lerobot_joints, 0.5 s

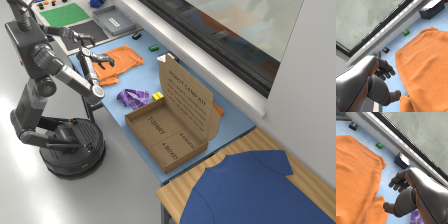R joints 35 35 -62 133 0 -94 67, 397 -100 125, 24 0 -97, 97 0 24, 39, tips 15 20 125, 21 74 125, 4 74 125, -12 75 122, -28 77 109. L joints 25 50 -49 137 6 -82 64, 396 185 124, 25 0 -97, -97 0 -25, 40, tips 15 -20 124, 21 -74 125, 4 -74 125, -12 -75 122, -28 -77 109. Torso joints 341. Base. Camera -168 -1655 1385, 39 56 -74, 82 -57 1
{"right_j1.pos": 34.7, "right_j2.pos": 34.7, "right_j3.pos": -61.8, "right_j4.pos": 132.7, "right_j5.pos": 0.0, "right_j6.pos": -94.4, "right_j7.pos": 67.2, "right_grip.pos": 41, "right_thumb_x.pos": 14.5, "right_thumb_y.pos": 20.0, "right_thumb_z.pos": 124.5, "right_index_x.pos": 21.2, "right_index_y.pos": 74.2, "right_index_z.pos": 125.4, "right_middle_x.pos": 3.7, "right_middle_y.pos": 74.3, "right_middle_z.pos": 125.3, "right_ring_x.pos": -12.3, "right_ring_y.pos": 74.7, "right_ring_z.pos": 121.8, "right_little_x.pos": -27.9, "right_little_y.pos": 76.6, "right_little_z.pos": 109.4, "left_j1.pos": 24.9, "left_j2.pos": 50.2, "left_j3.pos": -49.2, "left_j4.pos": 136.8, "left_j5.pos": 5.8, "left_j6.pos": -81.8, "left_j7.pos": 64.4, "left_grip.pos": 41, "left_thumb_x.pos": 15.1, "left_thumb_y.pos": -19.5, "left_thumb_z.pos": 124.1, "left_index_x.pos": 21.3, "left_index_y.pos": -74.2, "left_index_z.pos": 125.3, "left_middle_x.pos": 3.8, "left_middle_y.pos": -74.3, "left_middle_z.pos": 125.2, "left_ring_x.pos": -12.3, "left_ring_y.pos": -74.7, "left_ring_z.pos": 121.8, "left_little_x.pos": -28.0, "left_little_y.pos": -76.8, "left_little_z.pos": 109.4, "t1.pos": 340.6, "forward.pos": 0.0, "left.pos": 0.0, "turn_left.pos": 0.0}

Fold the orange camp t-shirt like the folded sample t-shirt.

{"right_j1.pos": 36.4, "right_j2.pos": 34.2, "right_j3.pos": -60.1, "right_j4.pos": 129.6, "right_j5.pos": 3.0, "right_j6.pos": -93.0, "right_j7.pos": 65.7, "right_grip.pos": 41, "right_thumb_x.pos": 14.7, "right_thumb_y.pos": 20.4, "right_thumb_z.pos": 124.5, "right_index_x.pos": 21.2, "right_index_y.pos": 73.6, "right_index_z.pos": 125.4, "right_middle_x.pos": 3.7, "right_middle_y.pos": 74.3, "right_middle_z.pos": 125.3, "right_ring_x.pos": -12.3, "right_ring_y.pos": 74.6, "right_ring_z.pos": 121.8, "right_little_x.pos": -27.9, "right_little_y.pos": 76.8, "right_little_z.pos": 109.4, "left_j1.pos": 26.1, "left_j2.pos": 48.3, "left_j3.pos": -49.7, "left_j4.pos": 137.0, "left_j5.pos": 7.6, "left_j6.pos": -85.2, "left_j7.pos": 63.5, "left_grip.pos": 42, "left_thumb_x.pos": 15.2, "left_thumb_y.pos": -19.4, "left_thumb_z.pos": 124.1, "left_index_x.pos": 21.3, "left_index_y.pos": -73.5, "left_index_z.pos": 125.2, "left_middle_x.pos": 3.9, "left_middle_y.pos": -73.6, "left_middle_z.pos": 125.1, "left_ring_x.pos": -12.3, "left_ring_y.pos": -74.1, "left_ring_z.pos": 121.7, "left_little_x.pos": -27.9, "left_little_y.pos": -76.2, "left_little_z.pos": 109.4, "t1.pos": 340.6, "forward.pos": 0.1, "left.pos": 0.0, "turn_left.pos": 0.0}
